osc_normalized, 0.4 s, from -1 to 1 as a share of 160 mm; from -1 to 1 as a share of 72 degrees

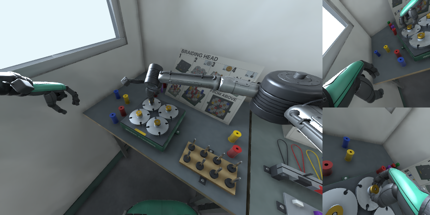R 586 61 91, 0 1 -100, 99 12 0, 19, tips 14 29 124, 24 63 126, 6 63 125, -10 42 56, -22 42 51. L 467 388 157, 0 0 -100, -96 26 0, 38, tips 15 -20 124, 24 -73 125, 6 -73 126, -10 -40 66, -21 -39 60. Base. Head 1 36. Camera 155 1 468, 71 1 -71, 2 -100 0

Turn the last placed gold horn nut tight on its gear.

[0.006, 0.003, 0.001, 0.000, -0.007, -0.593, 0.92, 0.001, -0.020, 0.008, -0.002, 0.016, 0.000, -0.001, 0.010, 0.005, 0.001, 0.010, -0.008, 0.000, 0.000, 0.000, 0.000, 0.000, 0.000, 0.000, 0.000, 0.000, 0.20, 0.000, 0.000, 0.000, 0.000, 0.000, 0.000, 0.000, 0.000, 0.000, 0.000, 0.000, 0.000, 0.000, 0.000, 0.000, 0.000, 0.000, 0.000, 0.000, 0.000]
